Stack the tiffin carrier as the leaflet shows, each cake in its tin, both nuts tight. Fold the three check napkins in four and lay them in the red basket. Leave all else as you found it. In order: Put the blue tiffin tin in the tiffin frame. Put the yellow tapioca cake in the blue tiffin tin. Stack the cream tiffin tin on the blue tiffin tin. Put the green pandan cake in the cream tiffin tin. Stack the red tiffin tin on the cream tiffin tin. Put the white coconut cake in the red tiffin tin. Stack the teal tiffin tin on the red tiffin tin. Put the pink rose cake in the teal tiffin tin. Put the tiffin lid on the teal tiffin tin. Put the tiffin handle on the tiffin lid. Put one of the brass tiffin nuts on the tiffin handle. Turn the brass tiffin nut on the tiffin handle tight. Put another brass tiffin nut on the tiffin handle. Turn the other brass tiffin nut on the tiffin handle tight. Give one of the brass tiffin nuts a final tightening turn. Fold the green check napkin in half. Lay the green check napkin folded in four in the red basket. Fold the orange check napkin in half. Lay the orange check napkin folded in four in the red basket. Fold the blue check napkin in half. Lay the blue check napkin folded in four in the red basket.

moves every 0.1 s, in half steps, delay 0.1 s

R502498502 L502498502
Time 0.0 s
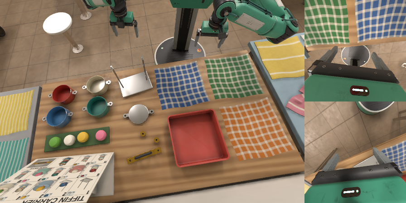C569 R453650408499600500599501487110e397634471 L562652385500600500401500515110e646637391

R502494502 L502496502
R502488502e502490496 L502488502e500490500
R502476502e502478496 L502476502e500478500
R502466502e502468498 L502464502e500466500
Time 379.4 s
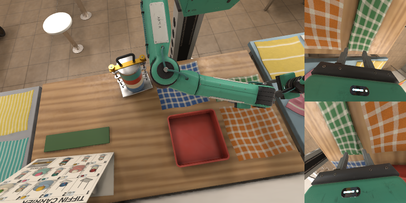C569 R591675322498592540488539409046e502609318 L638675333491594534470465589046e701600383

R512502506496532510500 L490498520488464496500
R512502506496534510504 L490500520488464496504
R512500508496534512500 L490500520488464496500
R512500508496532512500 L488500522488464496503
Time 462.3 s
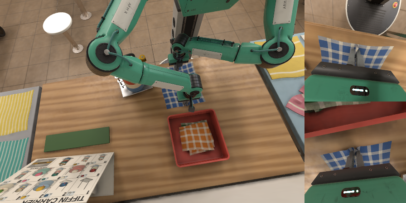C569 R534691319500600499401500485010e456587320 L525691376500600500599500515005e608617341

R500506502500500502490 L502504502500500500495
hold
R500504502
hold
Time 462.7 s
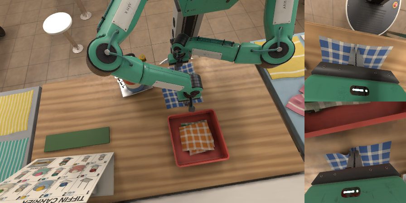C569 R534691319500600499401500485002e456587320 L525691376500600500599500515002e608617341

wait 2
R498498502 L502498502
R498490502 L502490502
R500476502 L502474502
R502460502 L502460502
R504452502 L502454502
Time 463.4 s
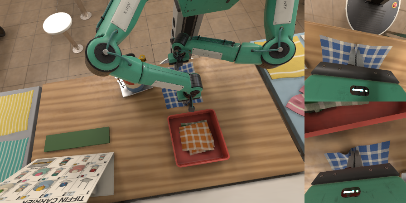C569 R533686319499600499401499485002e455584320 L525686376500600500599500515002e609615340

R502450502 L500452502
R502452502e492466500 L500452502
R502452502 L500452500
R502452502 L502452502
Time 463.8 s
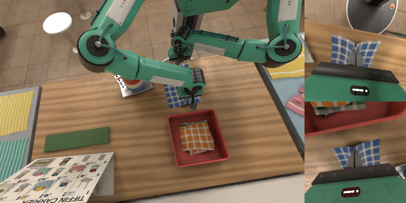C569 R534678319500600499401500485002e453578320 L525678376500600500599500515002e609610338

R502450502 L502450502
R508450502500498500500 L504452502500498500500
R514452504500496500500 L506454502500496500500
R526456506500494500500 L512456502500492500500
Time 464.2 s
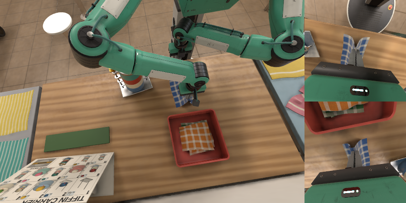C569 R534668319500600499401500484002e452573321 L525668376500600500599500516002e609605336

R536458506500490500500 L514456500500488500500
R544460505500484500500e538474485 L514460500500484498500
R550462507500480500500 L512462498500482500500
R556466505500478500500 L514468492500480500500
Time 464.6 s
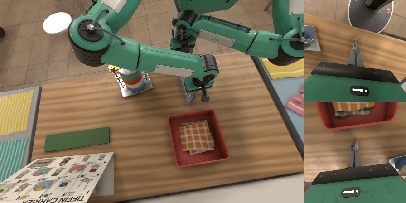C569 R542659320500600499403500475002e458568318 L527659375501600500597499525002e611602335

R560474501500478500500 L518476488500478500500
R562484495500478500500 L522484482500478500500
R564492493500478500500 L524492476500478500500
R564498493500478500500 L526498472500478500500
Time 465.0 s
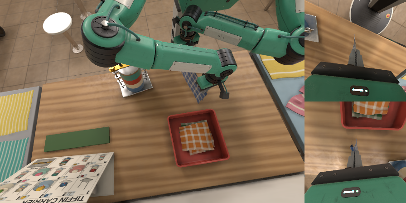C569 R554655319500600500408499460002e470567315 L531655372500600500592500539002e617601335

R564498493500480498500 L526500472500478498500
R564498493500480498500 L526500472500478500500
R562500491498478500500 L526500470500478500500
R560502491498480500500e558506493 L528502470500480500500
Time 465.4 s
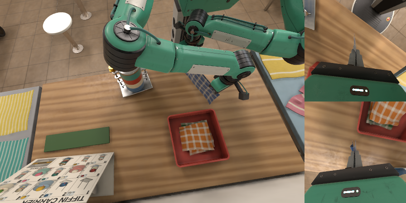C569 R568655317500600500416500445002e482569313 L537655365500600501584499555002e625601335

R556504493500484500500e556504495 L530506474498484500500
R550512497500488500500 L532514482498488500500
R544522501498492500500 L532522492500492500500
R538528507 L532528506
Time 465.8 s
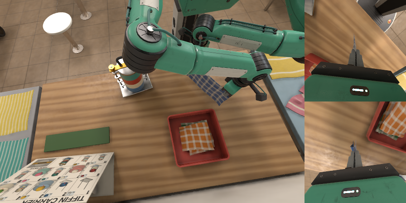C569 R578657316499600500421499438002e493571312 L542657360500600500579500562002e633602336

R534528514 L534528516
R534524522498500502500 L534522522496500502500
R534520526496500504500 L534520526494500504500
R534518528492498508500 L534520528494500508500
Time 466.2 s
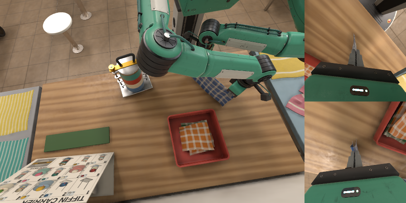C569 R585663319498600499422498438002e502574312 L549663363499600499578501563002e640605339

R534522528490498510500 L534522528492500510500
R532524528490500512500 L532524526490500512500
R530526526490500512500 L528526526490500512500
R526530524488500512500 L526530526490500512500
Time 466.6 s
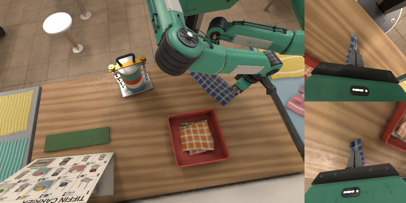C569 R592668324491599492423488438002e516576314 L556668368492599493578511562002e650609343

R524532526488500512500 L526530524490500514500
R524532524488500512500 L526532524490500514500
R526532524490500512500 L524532524488500512500
R526532524490500514500 L524532526488500512500
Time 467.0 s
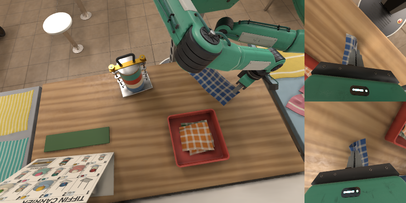C569 R598675328482597485424476439002e529580319 L562675372482597486576523561002e660615351

R524530522488500512500e556534527 L524530524490500512500
R524530524490500510500e546554527 L524532524490500512500
R522530524492498510500e532562526 L524532524492500510500
R520528522494498506500e524560524 L522528522494500506500
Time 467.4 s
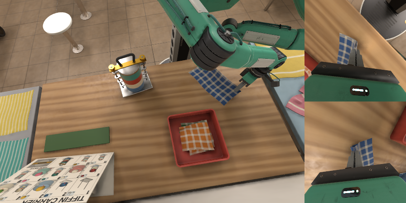C569 R604682333473594479427466441002e539590324 L567682377474594479573534559002e669620359

R516526518496500504500e516558522 L518524520496500504500
R512518512e508546516 L512516514
R506510508498500500500e502532510 L506510508
Re500518504 L502504504
